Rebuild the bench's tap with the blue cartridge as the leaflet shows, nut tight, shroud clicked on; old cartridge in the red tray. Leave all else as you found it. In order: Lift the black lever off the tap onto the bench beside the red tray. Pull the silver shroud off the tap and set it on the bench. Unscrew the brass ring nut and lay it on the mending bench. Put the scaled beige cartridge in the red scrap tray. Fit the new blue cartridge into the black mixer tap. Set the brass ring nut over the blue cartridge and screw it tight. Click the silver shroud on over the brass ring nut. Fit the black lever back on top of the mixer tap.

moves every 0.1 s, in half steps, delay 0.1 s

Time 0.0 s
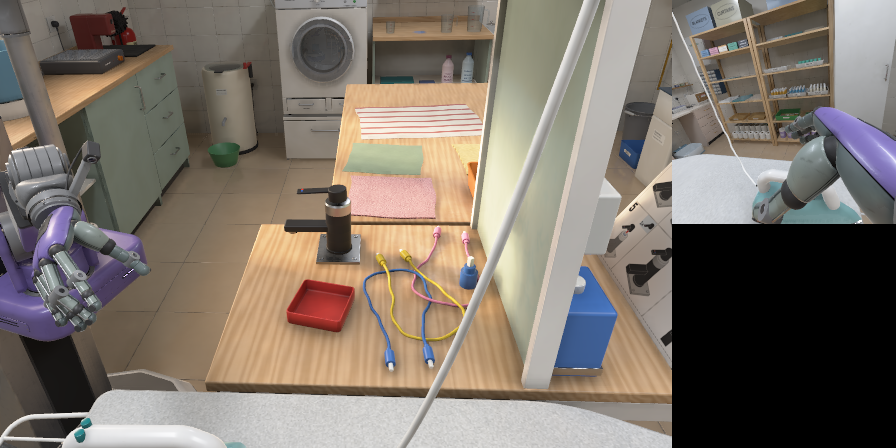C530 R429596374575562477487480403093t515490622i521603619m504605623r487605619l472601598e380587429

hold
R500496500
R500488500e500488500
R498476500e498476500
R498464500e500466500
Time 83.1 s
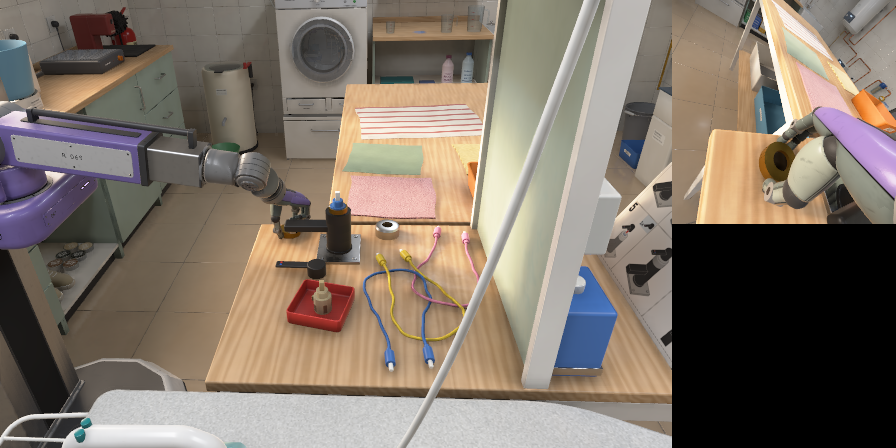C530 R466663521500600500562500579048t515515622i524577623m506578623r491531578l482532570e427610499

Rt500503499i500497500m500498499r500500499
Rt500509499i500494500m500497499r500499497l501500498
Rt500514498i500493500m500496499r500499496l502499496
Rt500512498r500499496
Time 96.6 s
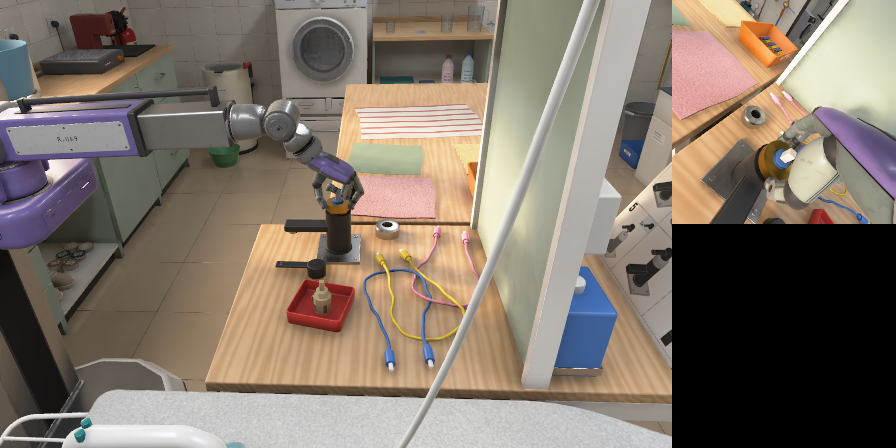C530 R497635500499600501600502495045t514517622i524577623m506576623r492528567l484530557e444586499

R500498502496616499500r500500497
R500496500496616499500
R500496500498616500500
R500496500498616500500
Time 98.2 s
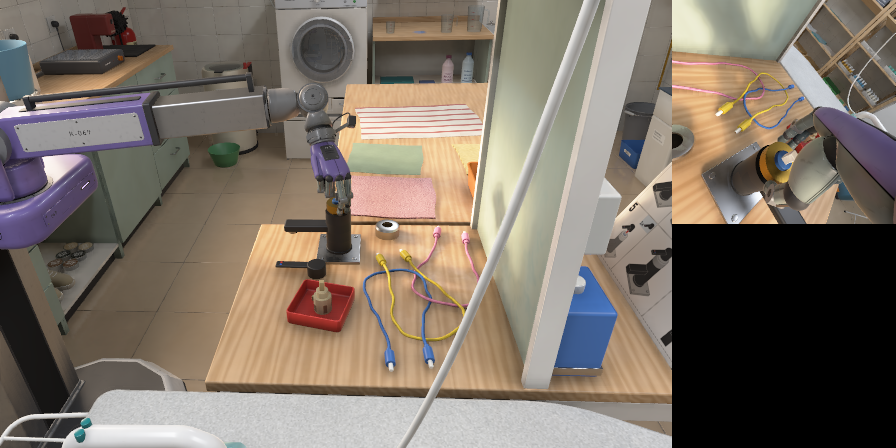C530 R497635500499600500545500411053t513512622i524580623m506580623r492528565l483531556e457586521

R496496497502386498500r499501506l500499507
R498496498503386496500t501501500l499501507
R498498498503384496500t501501500r500502506l500501505
R498498498502386498500r500502505
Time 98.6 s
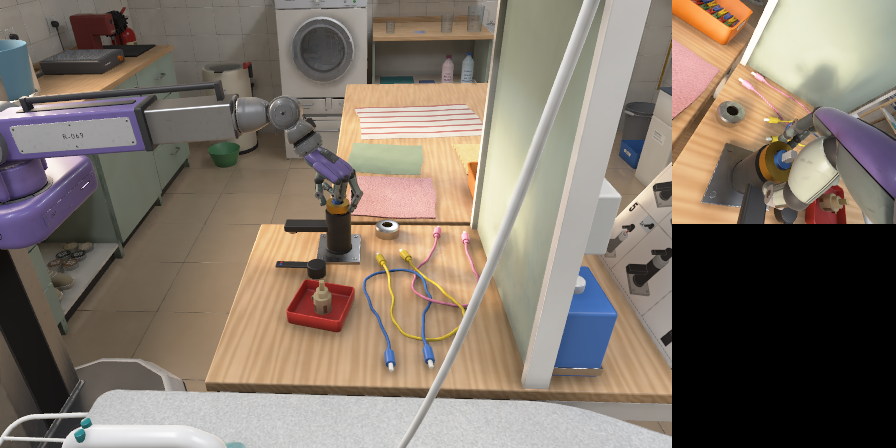C530 R497635500498600499597501474055t514512622i524582623m506582623r491529571l483530562e445586505

R498498498502386498500t501502500i500498500m500498500r500502506l500502507
R498498498504386499500t500505500i500495500m500495500
R498498498504386501500m500495500
R500496498504402501500i500495500m500495500l500500502
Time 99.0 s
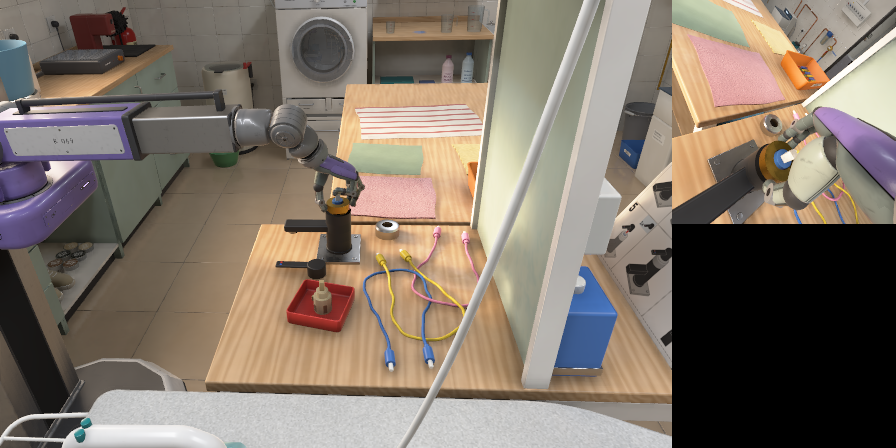C530 R497635500500600498585501553051t515514622i524580623m506580623r491531578l482532569e450586487

R498496498504424501500t500500499i500499500m500498500
R496496497504458501500t501507499i500496500m500497499r500499497l500499499
R496498497502484500500t501514497i499493499m500494498r500499496l501499496
Rt501516497i499491499m500492498
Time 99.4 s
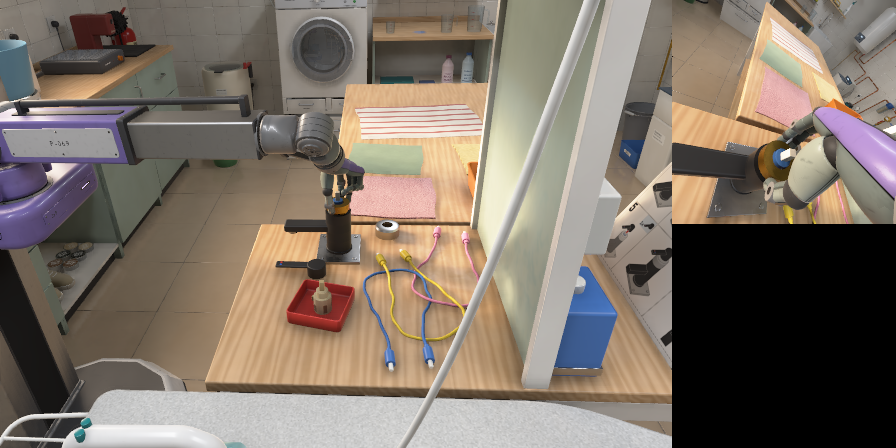C530 R497635500500600500545500589047t515516622i524578623m506578623r491532578l482532570e463586479

R498498500i499489499m500490498r500499496l502499496
Rr500499496l502500496
R498498500500514502500r500499496l501500496
R498498500500538500500t500515497i499490499r500499496l501499496
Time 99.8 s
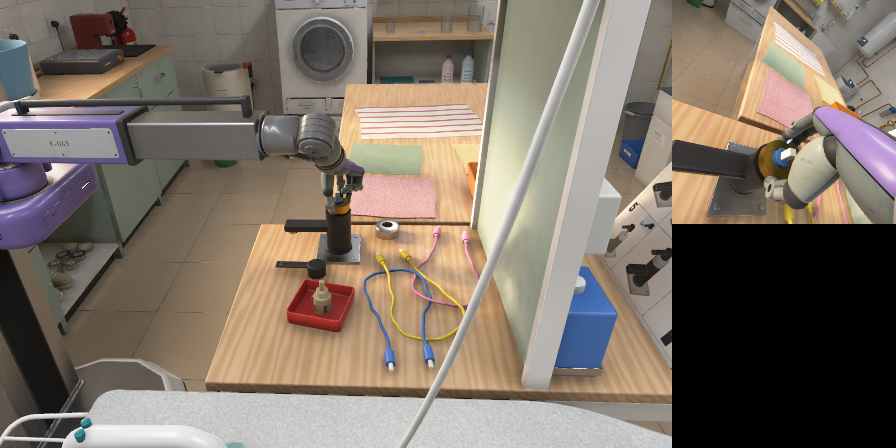C530 R497635500500600500545500590045t515517622i524577623m506577623r492530573l484531564e463586479

R496498499500568500500r500499496l500499496
R496498499500594500500m500492498r500499496
R498498498500610500500t503516497r500499496l500500498
R498498500498614498500r500499496l500501498
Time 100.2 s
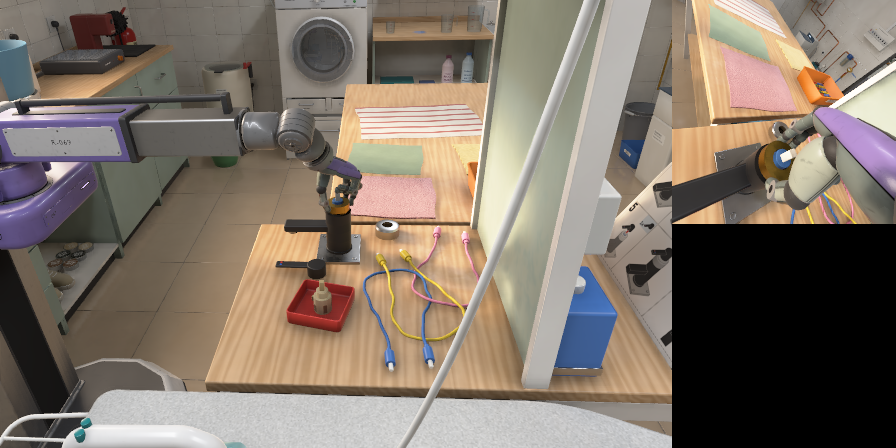C530 R497635500499600500585501553045t514517622i524577623m506576623r492529569l484530559e453586484

R498498500498614498500
R498498500498616498500r500500496
R498498500498616500500
R498498500496616499500
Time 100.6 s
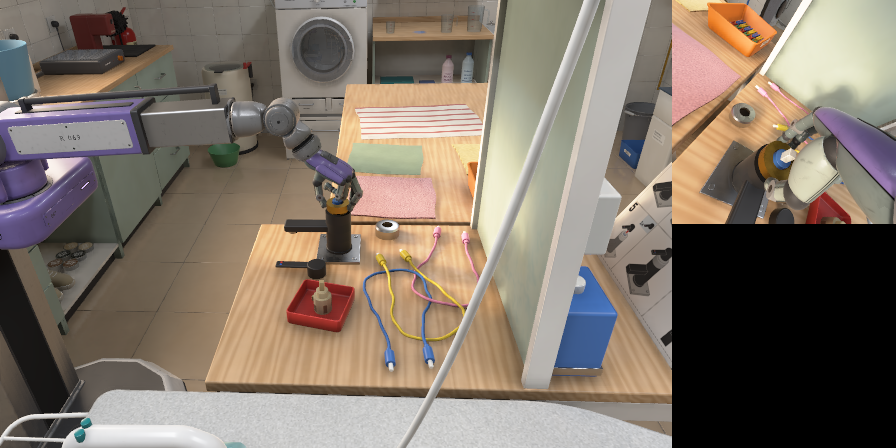C530 R497635500499600501596501474045t514517622i524577623m506576623r492528566l483531557e444586502

R500498500496616499500
R500498500496614499500
R500498500498616500500
R500496498498618502500
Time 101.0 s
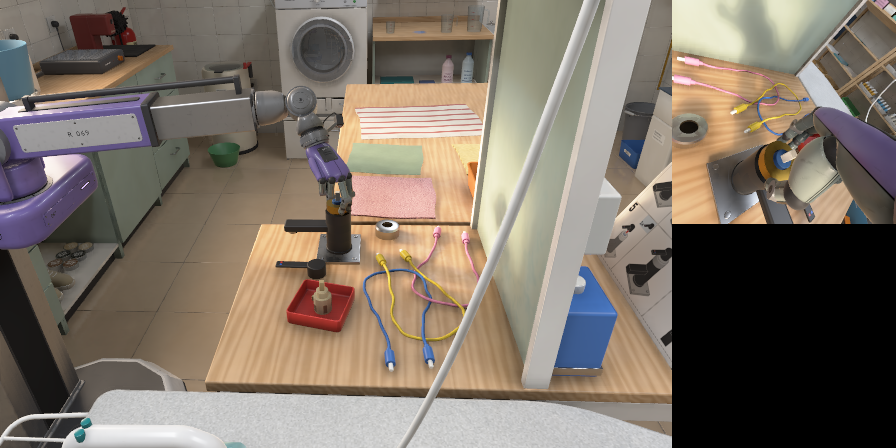C530 R497635500500600501546501411045t514517622i524576623m506576623r492528565l483531557e453586519

R500496498498606502500
R500496498498584502500t505517496i498492499r500501498
R500496498498556502500t503508499i499496500m500496499r500500499
R500498498500530502500t501500500i501500500m500499500r500500501
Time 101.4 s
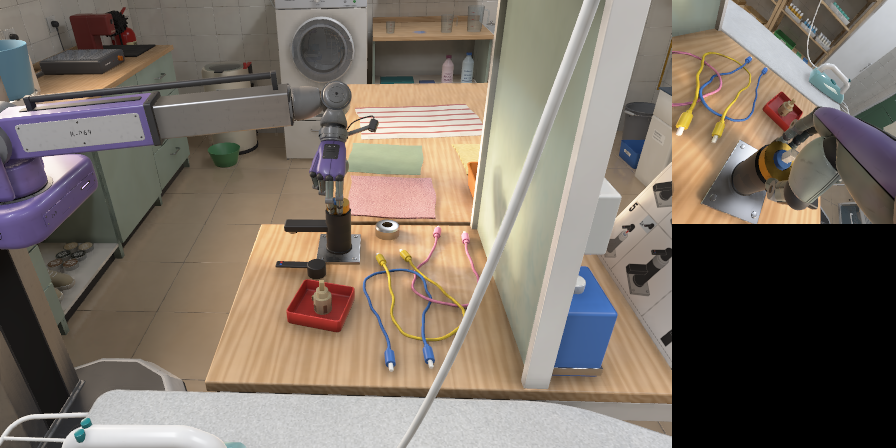C530 R497635500501600500479500402045t513517622i524576623m506576623r492529565l483531557e472586526

R500498498500498502500t500499500i501501500m500501500r500500501
R500498498500464502500
R498498500500430500500t500499500i500501500m500501500r500500499
R496498499502404500500t500499500i500502500m500501500
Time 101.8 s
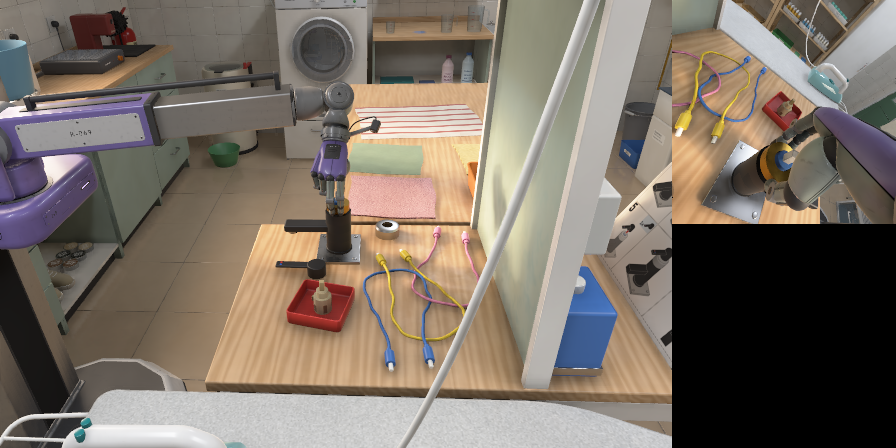C530 R497636500500600500489500401048t514515622i525578623m506578623r492529566l483531557e473586526

R496496499500390500500t500497500i500504500m500503500
R496496497500386498500m500503500
R496498497500384498500r500500502l500500502
R496498497502384498500t501500500i499501500r500500505l499501505
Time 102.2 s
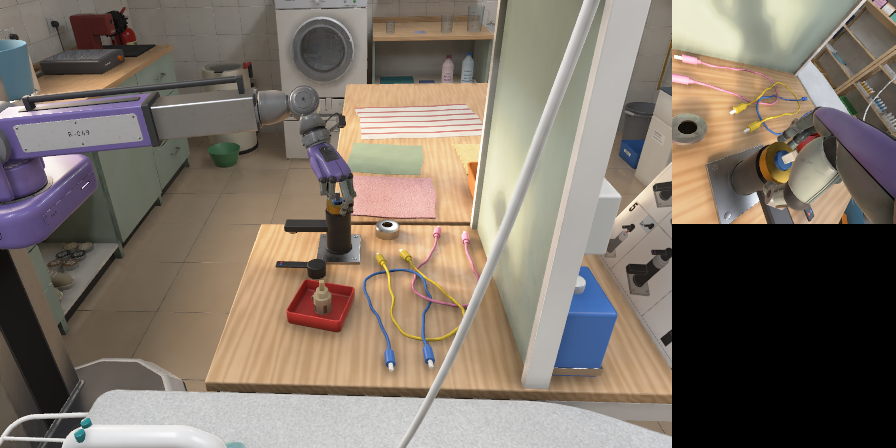C530 R497635500499600500562501422054t514512622i525581623m505581623r492528566l483531557e454586520

R498498498502384498500t501501500m501501500r499502509l500499508
R498496498502384498500l500501509
R496496497502384498500r499501504l500500505
R499498496502386498500r500501503
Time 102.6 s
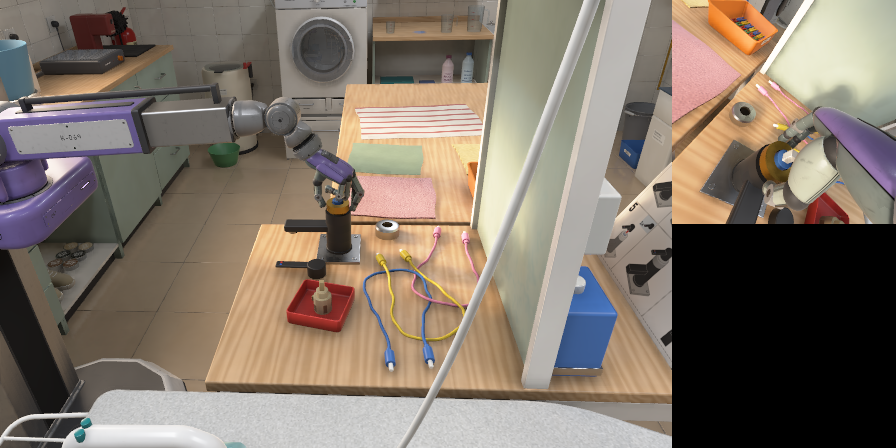C530 R497636501498600499600502494054t514513622i524582623m506582623r492530575l483531566e444586503

R499498496504386499500t501503500i500496500m500496500r500501503l499501505
R500498498504384499500t500505500i500494500m500495500
R500496498504392499500m500495500
R498496498504412501500t500503500i500499500m500495500
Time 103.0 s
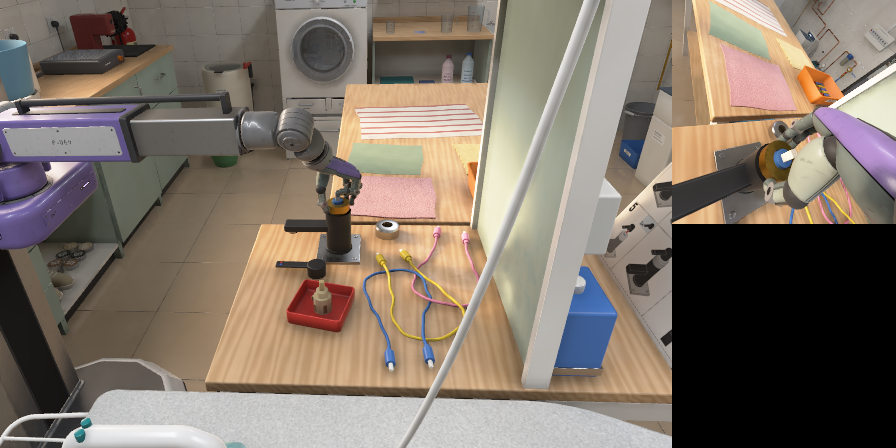C530 R497636500500600498572501569048t515515622i524578623m506578623r491531578l482532570e453586485

R498498500504442501500t500498500m500494500
R498498498502472500500t500504499i500497500m500497499r500500499l501500499
R496498497t500511498i499494500m500495498r500499496l501499497
Rt501517496i499491499m500492497l502499496
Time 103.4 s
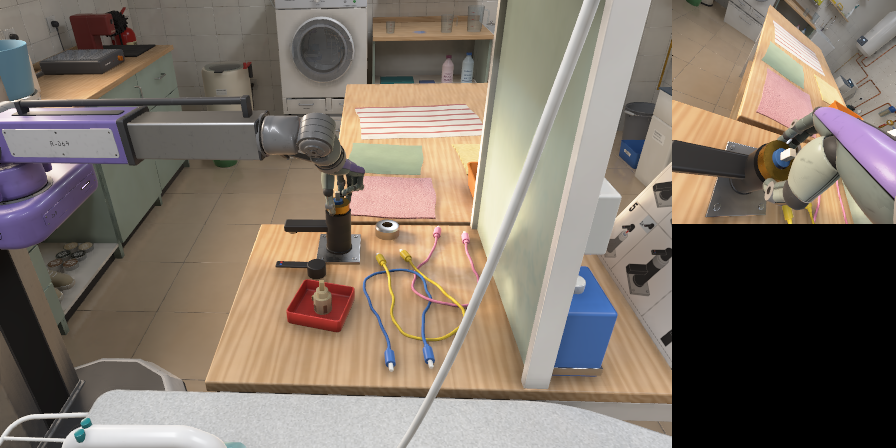C530 R497635500501600499544500590047t515516622i524578623m506577623r491531578l482532570e463586479

Rt501515497r500499496l502499496
R496496499502504502500t501515497i499490499m500490498r500499496l502500496
R496496499500526502500r500499496l502500496
R496498499500552500500r500499496l501499496
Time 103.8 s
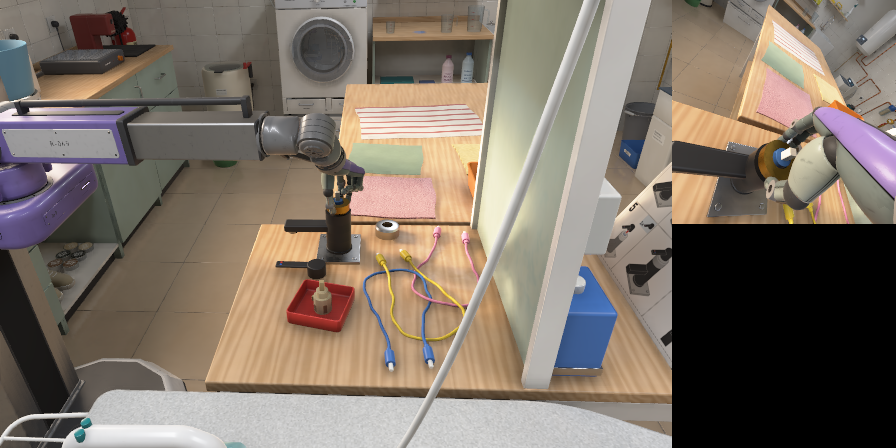C530 R497636500500600500547500589045t514517622i524578623m506577623r492530573l483531565e463586479

R496498499500582500500r500499496l501499496
R496498499500604500500
R496498499498614500500t503516497r500499496l500500498
R498498500498616498500
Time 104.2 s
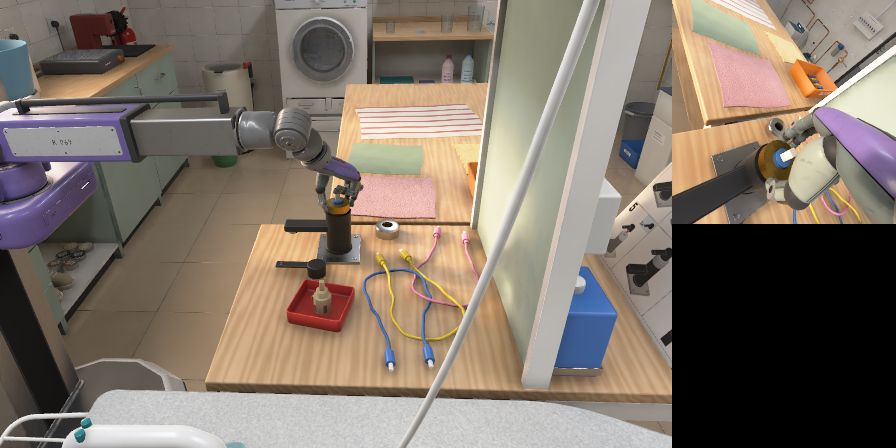C530 R497636500499600500589501545045t513517622i524577623m506577623r492529570l484530560e451586486

R498498502498616498500t504516497r500499496l500501498
R498498502498614498500
R498498502498616500500
R500496502498616500500r500500497l500500499
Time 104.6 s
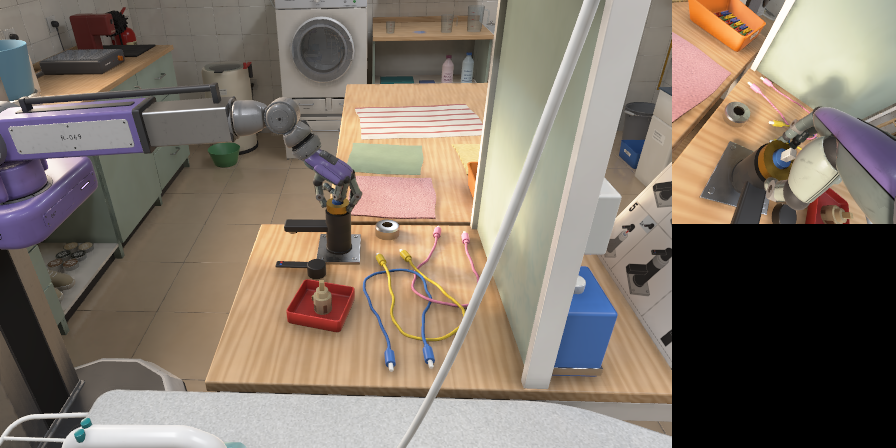C530 R497636500499600501593501464045t514517622i524577623m506576623r492528566l483531558e444587504

R500496500496616499500
R500498500496618499500
R502498500498616500500
R502496500498614500500
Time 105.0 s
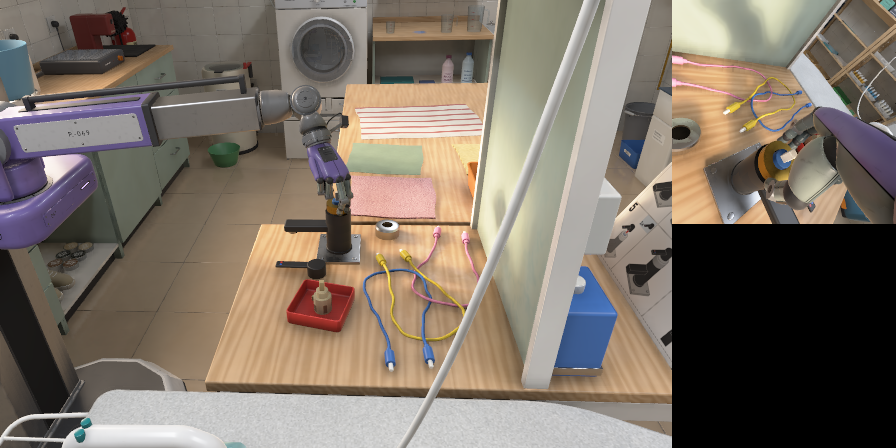C530 R496636500500600501536501407045t514516622i524576623m506576623r492528565l483531556e455586520

R502496500498594502500
R502496500498572502500t503513498i499494500m500493499r500501499
R500496498500544502500t501504500i500498500m500498500r500500499
R500498498500516502500t501499500i500500499m500500499r500499500
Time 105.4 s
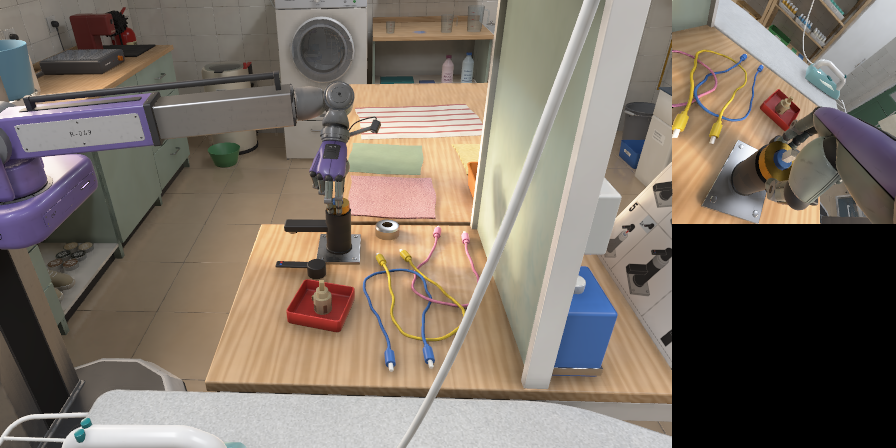C530 R497636500500600500476500403045t513517622i524577623m506577623r492528565l483531556e473586526

R500498498500480500500t501499500i500501500r500499500
R500498498500448500500t501499500m500501500
R498498500500416500500t500499500i500501500
R496498499500396500500t499497500i500503500m500503500
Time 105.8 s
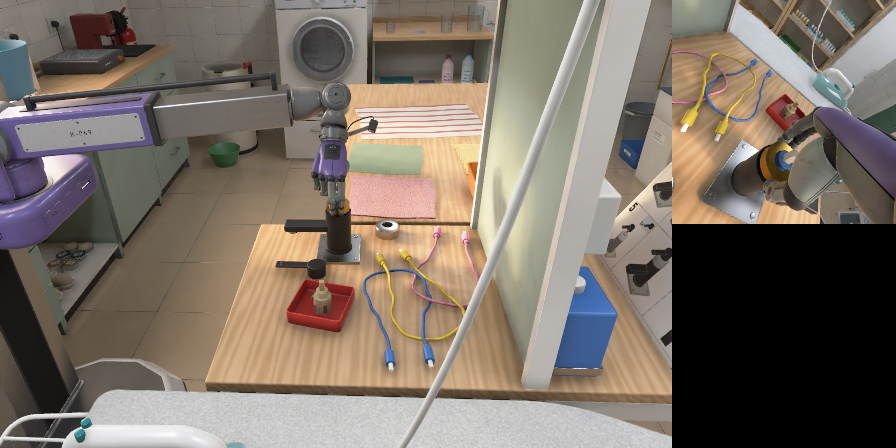C530 R497636500499600500497500400049t514514622i524578623m506578623r492527565l483531556e471587526

R496496499500386498500m500503500
R496496497502386498500t500498500i500503500r500501501l500500501
R496496497502384498500t501500500m500502500r499501505l500500505
R496498497503384496500m501501500r499501506l500499507
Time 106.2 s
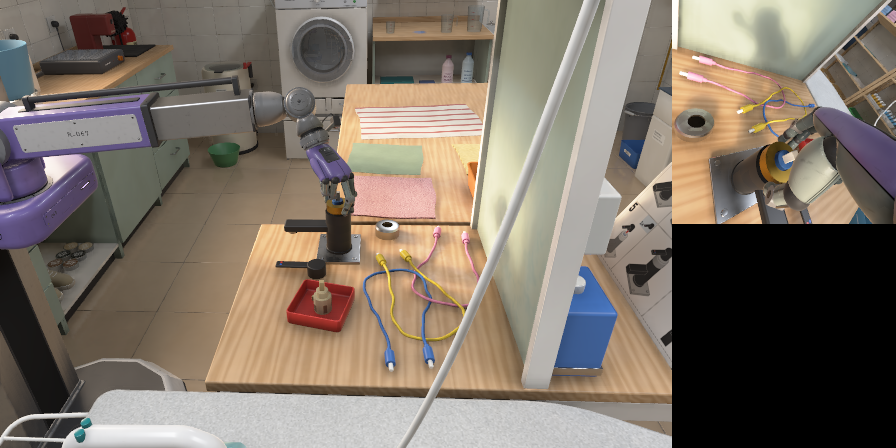C530 R497636500498600500571501429054t513512622i524581623m505581623r492528566l483531557e452587518

R496498497503386496500t501501500r499503507l499501507
R498496498502386498500t501501500r500502506l500501505
R498496498502386498500r500501503
R498498498502386498500t501502500i500498500m500498500r500501505l500501507
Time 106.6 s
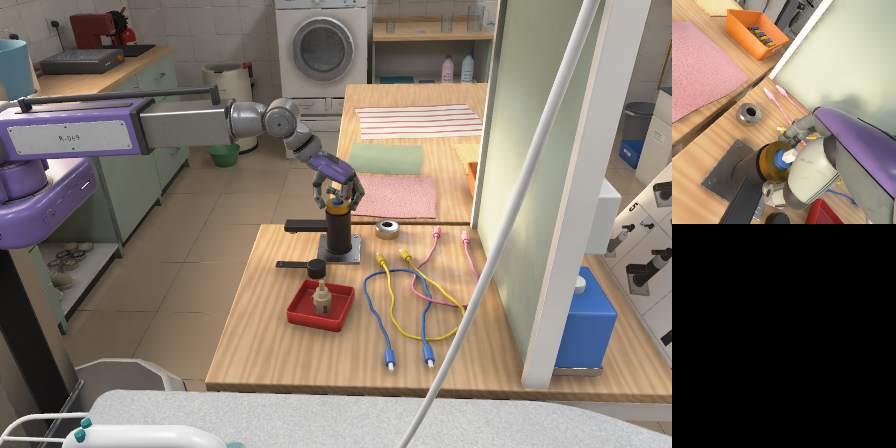C530 R497636500498600499600502505054t515513622i524582623m506582623r492530574l482531565e444586500

R498498498504386499500t500505500i500494500m500495500l500501506
R500498498504386499500t500505500m500495500
R500496498504404501500i500495500m500495500
R498496498504426501500t500498500i500499500m500499500
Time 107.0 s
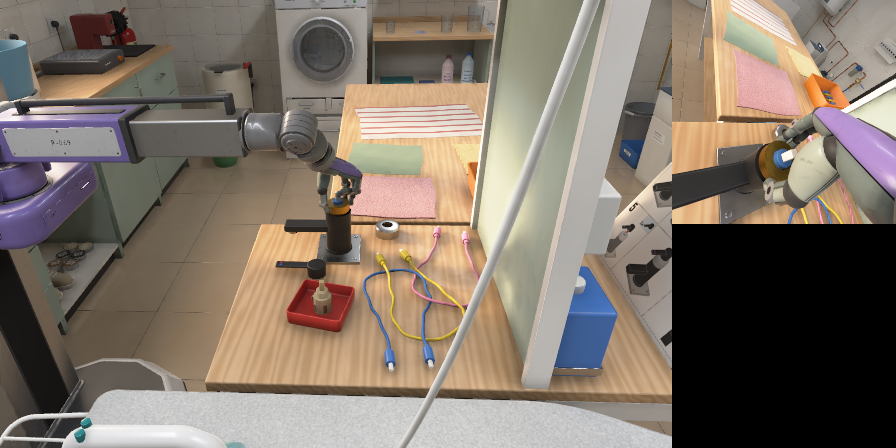C530 R497636500500600498565501576047t515515622i524578623m506578623r491531579l482532570e455586484

R496496497504458501500t500505499i500497500m500497499r500500498l500500499
R496498497502484502500t500512497i499494499m500494498r500499496l501500497
Rt501516497i499491500m500491498l501499496
Ri499490499r500499496l502499496
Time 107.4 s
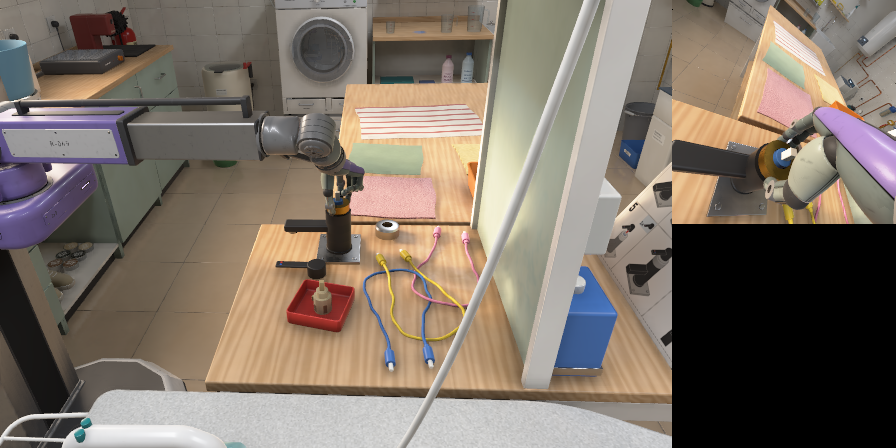C530 R497636500500600499544500590046t515517622i524578623m506577623r492531577l482532568e463586479

Rt501515497i499489499m500489498r500499496l501499496
R498498500500514500500r500499496l501499496
R496498499500538500500i499490499r500499496l501499496
R496498497500568500500t502516497m500491498r500499496l501500496
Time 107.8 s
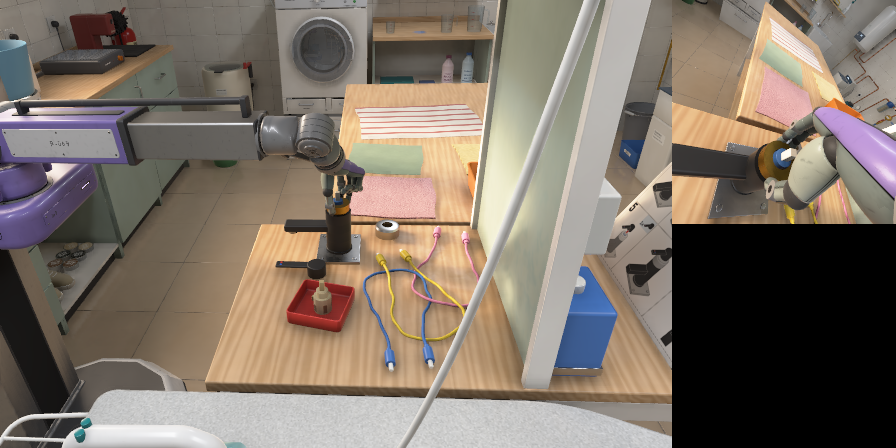C530 R497636500500600500550500586045t514516622i524576623m506576623r492529572l484530563e463586479

R496498497500594500500i499491499r500499496
R496498497500610500500t503516497r500499496l500500498
R496498499498614498500r500499496l500500498
R498498500498616498500
